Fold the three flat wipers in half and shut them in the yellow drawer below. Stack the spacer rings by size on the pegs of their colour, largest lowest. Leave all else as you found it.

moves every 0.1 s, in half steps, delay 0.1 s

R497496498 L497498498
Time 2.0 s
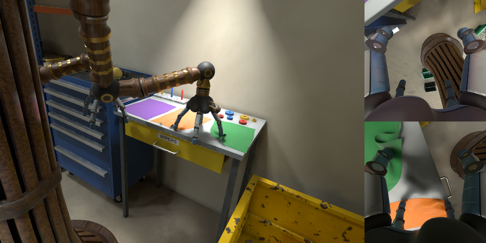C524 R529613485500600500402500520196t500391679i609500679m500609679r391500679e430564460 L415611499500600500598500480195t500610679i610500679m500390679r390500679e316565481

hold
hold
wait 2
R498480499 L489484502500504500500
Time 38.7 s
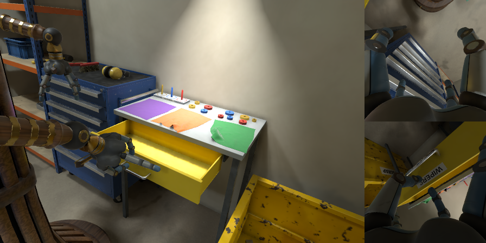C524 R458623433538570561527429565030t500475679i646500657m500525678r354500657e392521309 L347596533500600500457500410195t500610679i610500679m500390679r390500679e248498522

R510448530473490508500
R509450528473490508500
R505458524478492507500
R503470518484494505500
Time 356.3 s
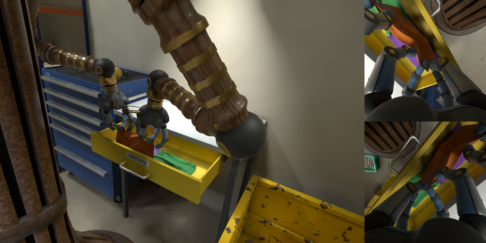C524 R475618460488598517553491584000t500498678i545500679m500517676r456500679e537552358 L437618484519598502462509408000t500505676i545500679m500486676r455500679e326532513

R508522510 L508522510505500496500
R510520511505500496500 L508520510505500496500
R508520513505500496500 L508520513505500496500
R510520514507500497500 L509520515505500496500
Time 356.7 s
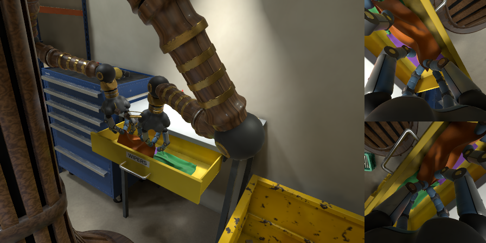C524 R477623463490597521553488584000t500498678i545500679m500517676r456500679e536552358 L439623487521598505462513408000t500505676i545500679m500486676r455500679e327533512

R510518514507500497500 L512518515505500496500
R512518515505500496500 L510518514504500498500
R510518514504500498500 L510516514504500498500
R510520514506500499500 L509518515507500497500
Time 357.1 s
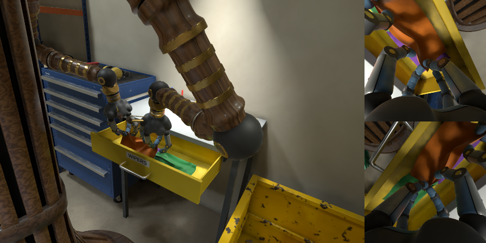C524 R479627466493597524553483583000t500498678i545500679m500517676r456500679e536553359 L442627490523597508462516409000t500505676i545500679m500486676r455500679e328534511

R510518514507500497500 L510518514507500497500
R512518515505500496500 L510518514505500496500
R512518515505500496500 L510518514505500496500
R510518514507500497500 L509518515505500496500
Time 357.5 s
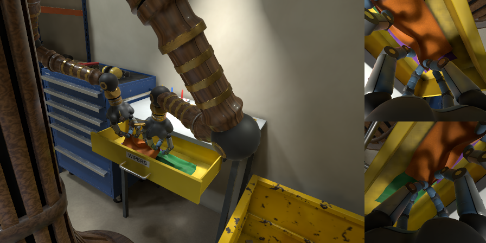C524 R481631470494596527552480583000t500498678i545500679m500517676r456500679e535554360 L444631494525596511463520409000t500505676i545500679m500486676r455500679e329536510

R510518514507500497500 L511518517505500496500
R510518514507500497500 L510518514505498496500
R510518514505500496500 L510518514507500497500
R510516514505500496500 L510514514507500497500
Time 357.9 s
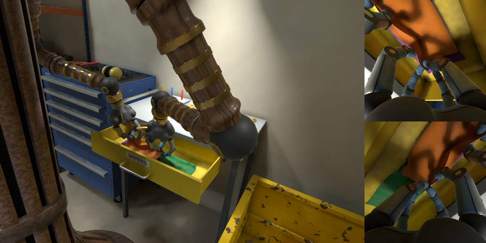C524 R484636474496595531552475582000t500498678i545500679m500517676r456500679e534554360 L446636498528595515464525410000t500505676i545500679m500486676r455500679e330538509

R508512513505500496500 L508510513505500496500
R508506510507500497500 L506506509
L502502504503500499500
hold
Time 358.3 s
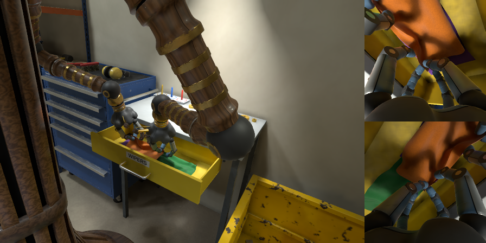C524 R486639477499594534551471581000t500498678i545500679m500517676r456500679e533555361 L448639501530594518464528411000t500505676i545500679m500486676r455500679e331539508

hold
hold
hold
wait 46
R496490495497500501500 L497490493498500499500
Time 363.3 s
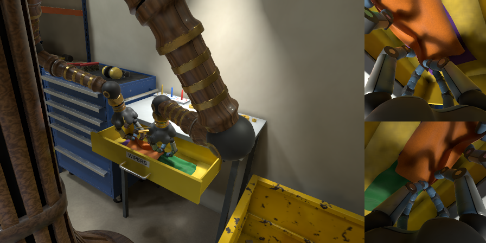C524 R487639477499594535551470581000t500498678i545500679m500517676r456500679e533555361 L448639502530594519464529411000t500505676i545500679m500486676r455500679e331539508

R493480488496500502500 L494480487497500501500
R489470483493500503500 L490470482495500504500
R487464480493500503500 L488464478492500504500
R485462476492500504500 L487460477492500504500
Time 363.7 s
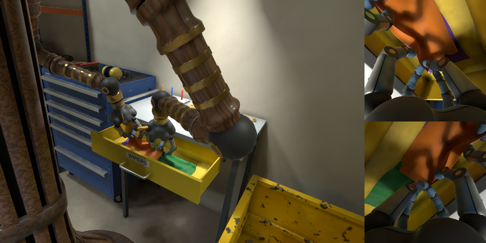C524 R485634475497595532552474582000t500498678i545500679m500517676r455500679e533554361 L447634499528595516464526410000t500505676i545500679m500486676r455500679e330538509

R486460474492500504500 L486460474492500504500
R486460474492500504500 L484462473492500504500
R485462476492500504500 L484462473494500506500
R483462475492500504500 L486462474494500506500
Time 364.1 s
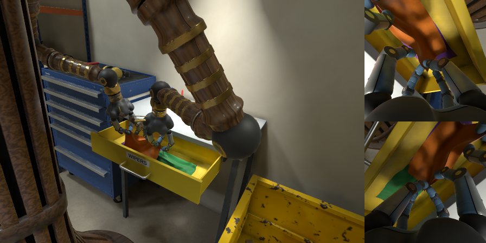C524 R481626470494596527552480583000t500498678i545500679m500517676r455500679e535553360 L443626494526596510463520409000t500505676i545500679m500486676r455500679e328535511

R484462473492500504500 L486462474492500504500
R485462476493500503500e509492504 L487462477493500503500
R487460477493500503500 L487460477495500504500
R488458478495500504500 L488458478495500504500
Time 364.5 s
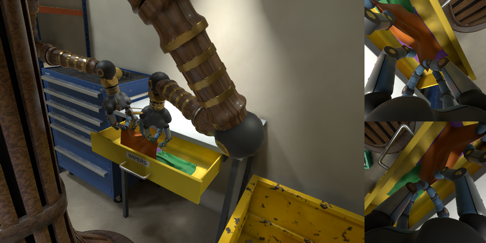C524 R478617464492597522553486584000t500498678i545500679m500517676r455500679e537552359 L440617488523597506463514408000t500505676i545500679m500486676r455500679e326532512

R487458480495500504500 L488458478495500504500
R487458480496500502500 L488458478495500504500
R487458480496500502500 L489458481495500504500
R490458482494500501500 L489456483
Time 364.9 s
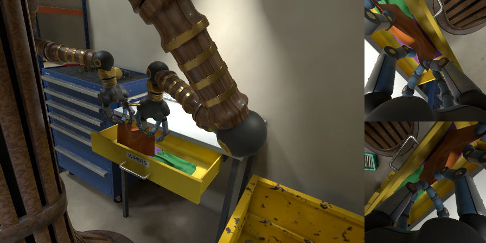C524 R475608460489598519553490584000t500498678i545500679m500517676r455500679e538551359 L437608484520598502462510408000t500505676i545500679m500486676r455500679e324530513

R493458486494500501500 L493456486498500503500
R494464491496500502500 L495464489
R497474493 L498476492499500502500
R499486494 L499486494
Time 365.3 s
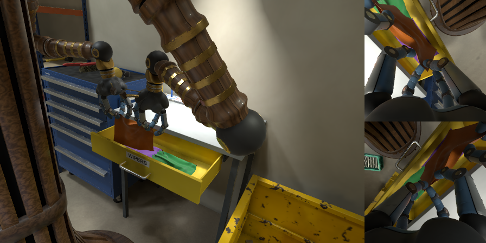C524 R474600458488598516554493584000t500498678i545500679m500517676r455500679e538551361 L436600482519598501462508408000t500505676i545500679m500486676r455500679e324528514

hold
hold
hold
hold
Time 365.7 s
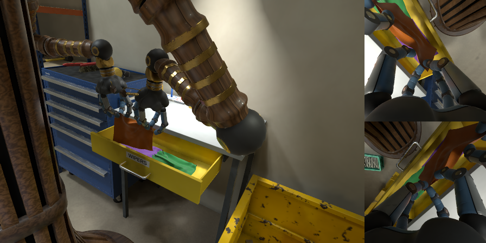C524 R474599457488598516554493584000t500498678i545500679m500517676r455500679e538551361 L436599481519598500462507408000t500505676i545500679m500486676r455500679e324528515

hold
hold
hold
hold
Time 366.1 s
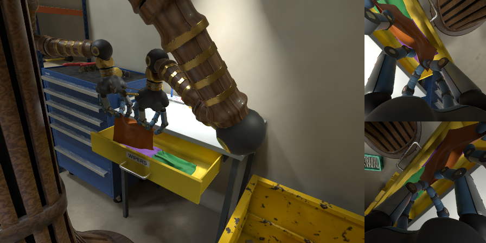C524 R474599457488598516554493584000t500498678i545500679m500517676r455500679e538551361 L436599481519598500462507408000t500505676i545500679m500486676r455500679e324528515

hold
L499500497
R496502495 L499504494
R496508492 L496508492
R495514489 L495512489
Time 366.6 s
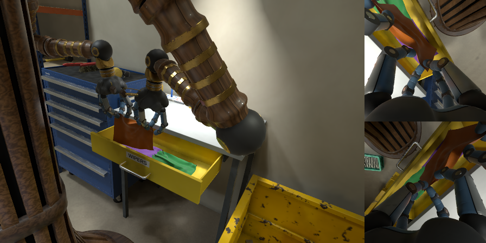C524 R473599457488598516554493584000t500498678i545500679m500517676r455500679e538551361 L436599481519598500462507408000t500505676i545500679m500486676r455500679e324528515

R493518486501498503500 L494516487499500502500
R493520488 L494520487
R496520492 L497522491
R499520497 L499522497
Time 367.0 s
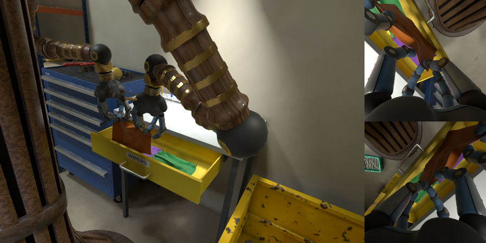C524 R472604455487598516553493585000t500498678i545500679m500517676r455500679e538551358 L434604479518598500462507408000t500505676i545500679m500486676r455500679e324529514

R503520502501500498500 L501520503501500498500
R506520506 L503518507
R506518509503500499500 L506518509501500498500
R508516510 L510518511
